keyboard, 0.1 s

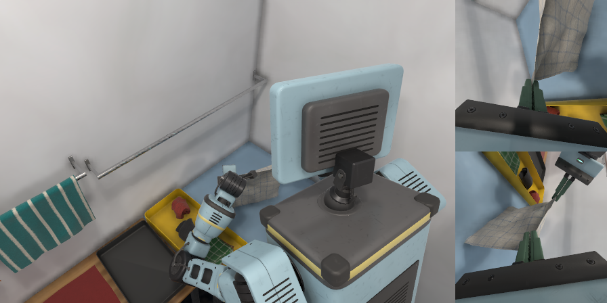R 228 878 806, -87 48 -6, -48 -88 -3, 2. L 19 875 750, -8 68 73, 8 73 -68, 2. Base. Camera 1099, 2 70 72, 100 -2 0

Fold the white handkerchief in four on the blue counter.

R> a1 f3 w5 l1 L> a1 f3 w5
